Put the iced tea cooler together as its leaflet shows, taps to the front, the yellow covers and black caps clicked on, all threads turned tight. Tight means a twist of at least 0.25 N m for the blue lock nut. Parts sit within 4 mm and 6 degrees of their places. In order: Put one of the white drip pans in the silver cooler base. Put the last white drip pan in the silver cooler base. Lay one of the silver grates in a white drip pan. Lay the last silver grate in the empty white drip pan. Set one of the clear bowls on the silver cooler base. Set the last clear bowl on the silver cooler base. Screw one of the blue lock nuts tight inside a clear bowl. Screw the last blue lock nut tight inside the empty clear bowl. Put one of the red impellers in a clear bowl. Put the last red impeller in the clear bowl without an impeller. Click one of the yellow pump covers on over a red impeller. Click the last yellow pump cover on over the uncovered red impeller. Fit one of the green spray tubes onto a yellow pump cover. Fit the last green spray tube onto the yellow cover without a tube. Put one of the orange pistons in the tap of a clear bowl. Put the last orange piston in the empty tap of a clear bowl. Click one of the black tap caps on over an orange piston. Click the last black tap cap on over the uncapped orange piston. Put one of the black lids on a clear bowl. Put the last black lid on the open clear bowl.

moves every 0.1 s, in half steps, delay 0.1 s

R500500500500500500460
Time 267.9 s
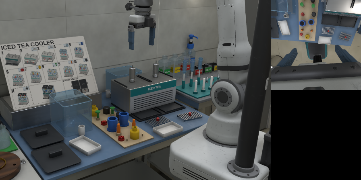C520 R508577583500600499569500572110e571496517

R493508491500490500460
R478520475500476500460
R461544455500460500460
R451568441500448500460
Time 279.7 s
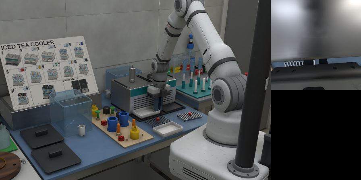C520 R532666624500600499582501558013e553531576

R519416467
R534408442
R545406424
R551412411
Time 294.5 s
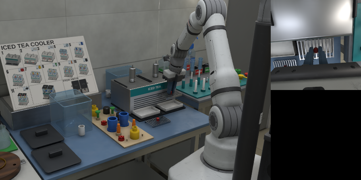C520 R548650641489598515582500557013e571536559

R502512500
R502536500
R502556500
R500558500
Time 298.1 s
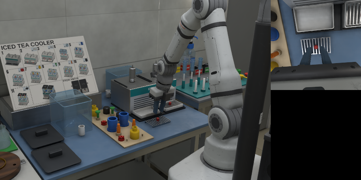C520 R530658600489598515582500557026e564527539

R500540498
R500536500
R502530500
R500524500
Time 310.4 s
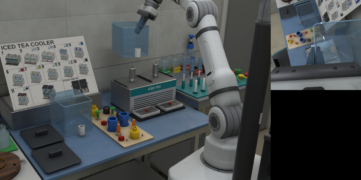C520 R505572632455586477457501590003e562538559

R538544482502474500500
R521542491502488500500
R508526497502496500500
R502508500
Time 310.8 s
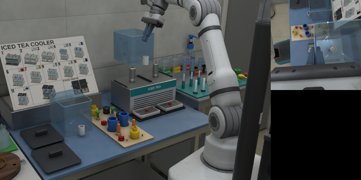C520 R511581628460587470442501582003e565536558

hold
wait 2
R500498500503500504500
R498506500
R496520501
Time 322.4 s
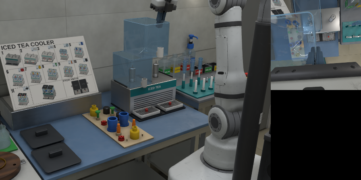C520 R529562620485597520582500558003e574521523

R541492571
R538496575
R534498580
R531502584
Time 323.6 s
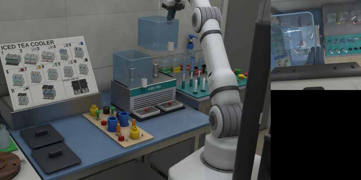C520 R544567668486597521582500557003e570545570

R501530536
R501534522
R502536512
R503542504
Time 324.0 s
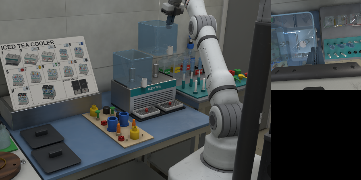C520 R544574675486597521582500557003e569554579

R500544500
R500530498
hold
hold
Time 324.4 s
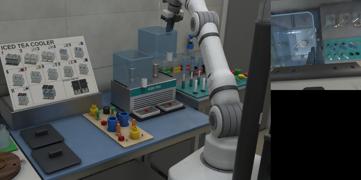C520 R544582676486597521582499557003e570550575

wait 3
R501496496
hold
hold
R500496498498500502500
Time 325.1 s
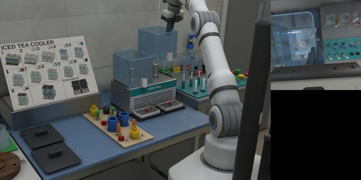C520 R545581675486597521582500557003e570549575

hold
hold
R502514500
R500530502501498504500
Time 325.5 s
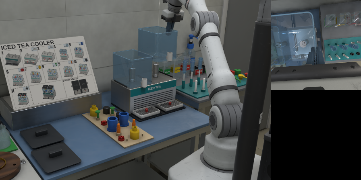C520 R545582675486597521582500557003e570550575

R500536502
R500528500
R502524498
R500526498
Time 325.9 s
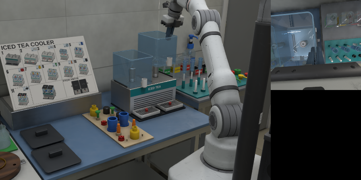C520 R545589676484597521582501558003e570548573

R500532498
R500540498
R500546498
R500546498
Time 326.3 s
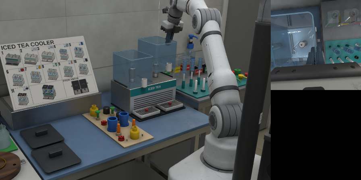C520 R545596676485597521582500558003e571546572

R500542498
R500538500
R500528498
R500522498
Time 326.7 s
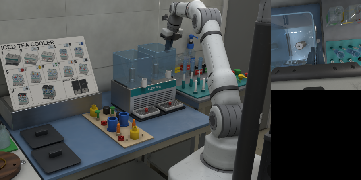C520 R544605676484597521582501558003e571546572

R500516498
R500512498
hold
R502498500498500502500
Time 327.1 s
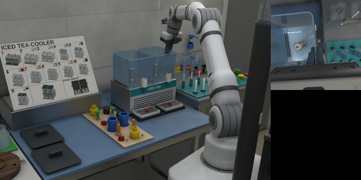C520 R544609676484597521582501558003e571546572

R502498500
hold
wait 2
R498500498500500500511
hold
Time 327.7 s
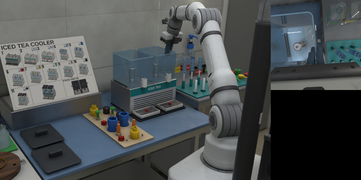C520 R545609676484597521582501558003e571546572

hold
hold
R502496500
R502474500
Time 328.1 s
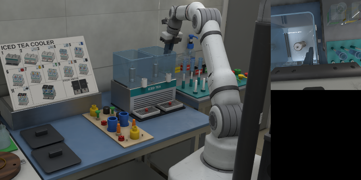C520 R544609676484597521582501558014e571546572

R502448500
R501426494500498500500
R498420484500494498540
R496430460498484498540
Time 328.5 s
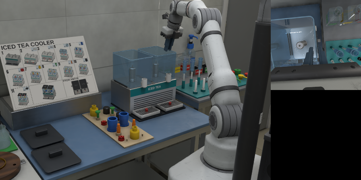C520 R545601676484597521581501558014e571546572

R492446432496470499540
R487470401495456497534
R478488380495446495500
R470506369495440493500
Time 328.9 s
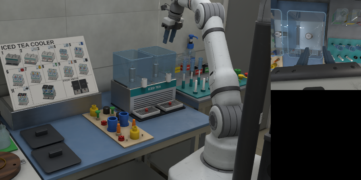C520 R543589664482597516569501572042e572539563

R467518372495438493500
R461528376497438492500
R454534380497438492500
R446540385497438492500
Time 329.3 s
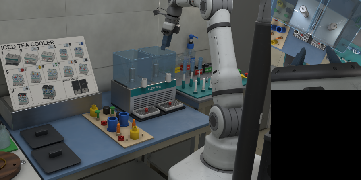C520 R537592638482598506534500594058e572528544

R443544389497438492500
R438548396499438492500
R433550401501438492500
R427554408501440494500
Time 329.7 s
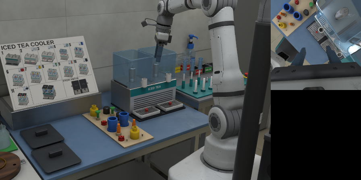C520 R526601615487599498491500600058e570524532

R424556412501442494500
R421560419501444494500
R416564424503444495500
R413568432503446495500
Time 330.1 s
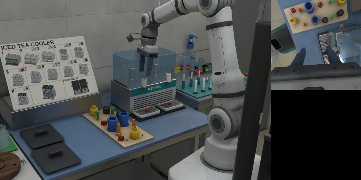C520 R511612597493600496452500588058e566523528

R414570438503448495500
R412574442504450497500
R413578448504454497500
R420584455504458499500
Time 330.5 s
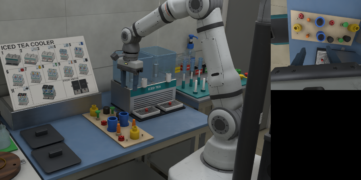C520 R494626584498600497424501565058e556526529

R430588466504466499500
R452580477504476499500
R472564488502486500500
R489536496
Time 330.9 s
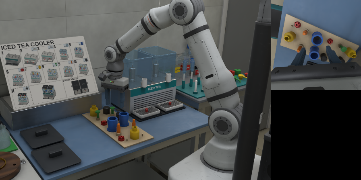C520 R480643577500600499410500544058e543532533

hold
R502500500
hold
hold
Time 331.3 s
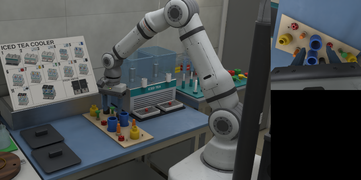C520 R479648576500600499409500542058e540533534

hold
R498518498
R498538498
R498552498
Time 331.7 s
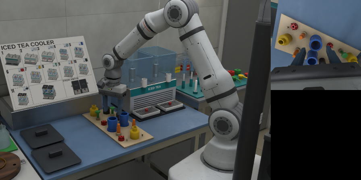C520 R479650576500600499409500542058e540534534

R498546500
R500538498
R500528500
R502516500
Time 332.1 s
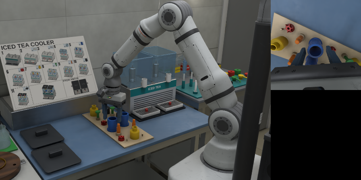C520 R478659576500600499409500542058e536537537

hold
R500500500
hold
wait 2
R500498500500500500460
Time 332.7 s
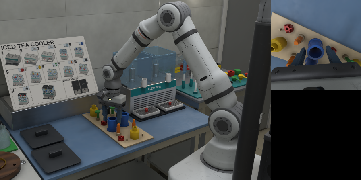C520 R478660576500600499409500542058e535538538

R500500500500500500460
R500500500500500500460
R500500500500500500460
R500498500500500500460
R500498500500500500490
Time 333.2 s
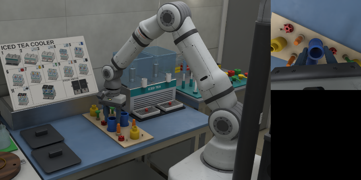C520 R478661576500600499409500542045e535538538

R500500500500500500490
R500500500500500500490
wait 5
R502478498
R502452498
R502416500
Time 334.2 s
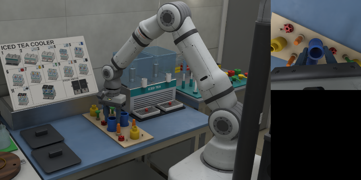C520 R478660576500600499409500542045e535537537

R502394500
R500374500
R502368500
R502366502
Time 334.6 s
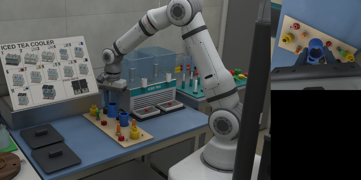C520 R479640576500600499409500542045e544531531

R505368509500498500500
R508372529500494500500
R516382550500488500500
R523396575500482500500
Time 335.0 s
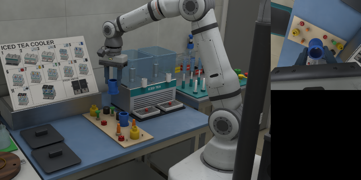C520 R479613578499600500408500540045e552526526

R528408591500476500500
R532420604500474500500
R533432610500472500500
R536444616502470500500
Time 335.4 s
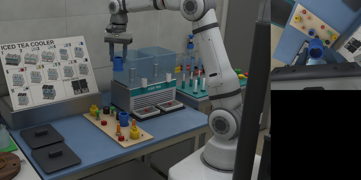C520 R484594595499600499403499526045e553528532

R537454622502470500500
R537466626502468500500
R537480628500468500500
R537502622500470500500
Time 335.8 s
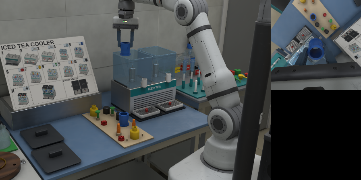C520 R491584619499600499400499505045e549535547

R533524614500472500500
R526550589502478500500
R517566562502484500500
R509570531502490500500
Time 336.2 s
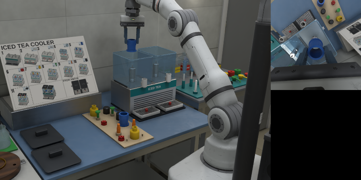C520 R498588642499600498401499486045e546548565

R502564514
R500540502
R500514498
hold
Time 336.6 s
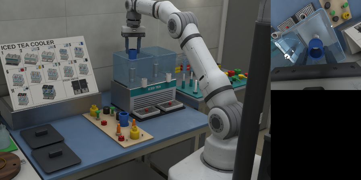C520 R499600646499600499402499481045e547550566

R500500500
hold
hold
hold
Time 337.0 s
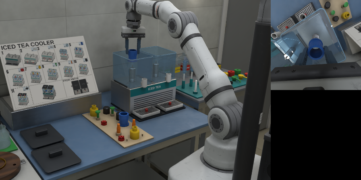C520 R499600646499600499402499482045e547549566

hold
R500500502
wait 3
R499518496
R497536494
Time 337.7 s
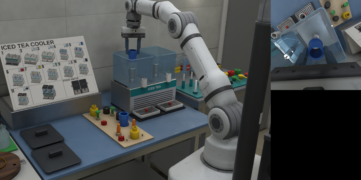C520 R499601646499600499402499482045e547550567

R497544494
R498538498
R500538500
R500542500
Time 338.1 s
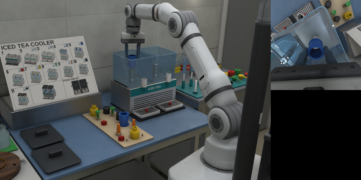C520 R498608645499600499402499482045e547549566

R500550500500500500500
R498552500
R498548500
R498540500
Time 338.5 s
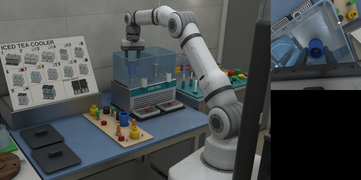C520 R499617645500600499402499482045e546549566

R498532500
R498524500
hold
R498504500
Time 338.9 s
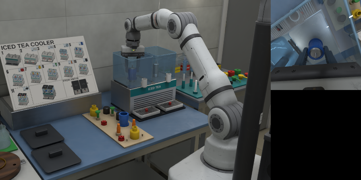C520 R499624645499600499402499482045e546550567

hold
hold
R496502501500544500500
R496502501500590500500
R496502501500616500500
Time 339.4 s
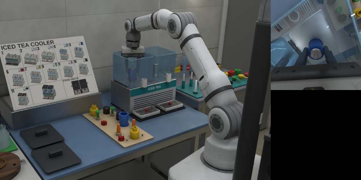C520 R499625645499600499400499490044e546550567

R496502501500618500500
R496502501498618500500
R496502501498618500500
R496502501498620500500
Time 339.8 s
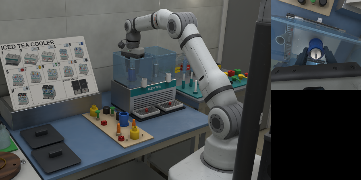C520 R499625645500600499423500564045e546550567

R496502501498620500500
R496502501498620500500
R496502499498618500500
R496502499498618502500
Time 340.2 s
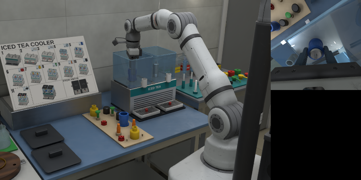C520 R499625646500600500494500600044e546550567

R496502499498618502500
R496502499498620502500
R496502499498620502500
R496502499498618502500
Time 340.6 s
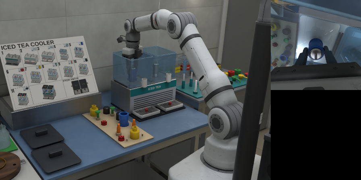C520 R499625646500600500568500573044e546550567

R496502499498618502500
R496502499498618502500
R496502499498620502500
R496502499500620502500
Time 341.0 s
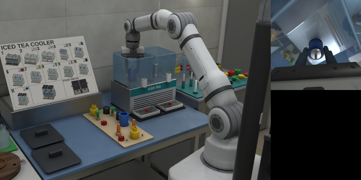C520 R499625646501600499600499502044e546550567

R496502499500618502500
R496502499500618502500
R496502499500618502500
R496502499500620502500
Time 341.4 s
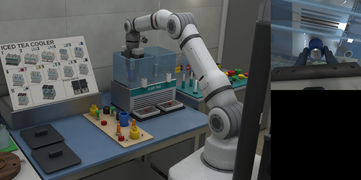C520 R499625646501600499570499429044e546551567

R496502499500620502500
R496502499500620502500
R496502499500618502500
R496502499500618502500
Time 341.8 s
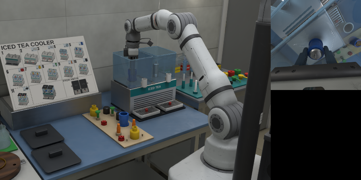C520 R499625646500600499497499400044e546550567

R496502501500612502500
R496502501500574502500
R496502501500532500500
hold
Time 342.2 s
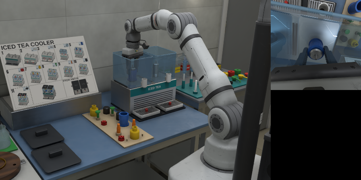C520 R499625645500600499433499426044e546550567

hold
R498500500
hold
hold
hold
R500500500
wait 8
R500500500500500500510
hold
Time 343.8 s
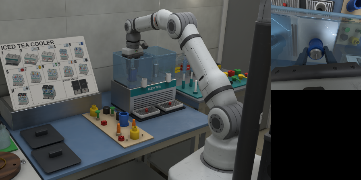C520 R499625645500600499431499428044e546550567

hold
hold
R500500500500480500500
R498500500502438502500
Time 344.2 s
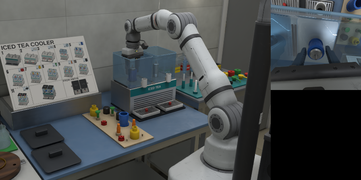C520 R499625645500600499431499428054e546550567

R496500501502402502500
R496500499500384500500
R498500500500382500500
R500500500500382500500
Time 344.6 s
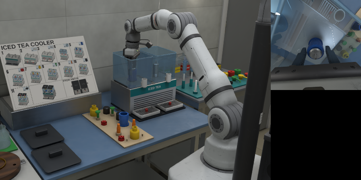C520 R498625645499600499481499402054e546550567

R502498500500382500500
R502500500500382500500
R500500500500382500500
R500500500500382500500
